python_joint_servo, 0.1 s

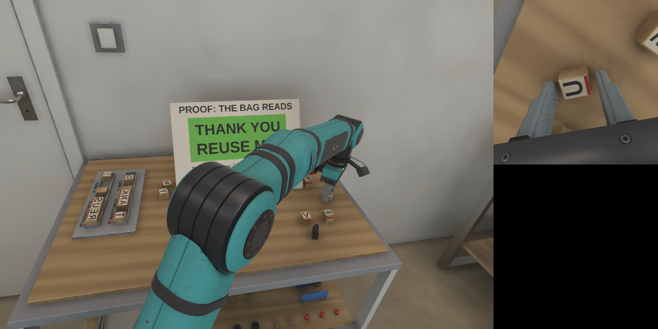R joints 41 32 72 0 76 -93, 746 -587 40, 0 0 -100, -79 61 0, 43. Camera 47 -225 631, 82 -11 -56, -9 -99 5
arm.servo_j([0.707, 0.562, 1.255, -0.001, 1.318, -1.618])
arm.gripper.move(0.043)

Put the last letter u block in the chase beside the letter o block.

arm.servo_j([0.707, 0.563, 1.259, -0.001, 1.313, -1.618])
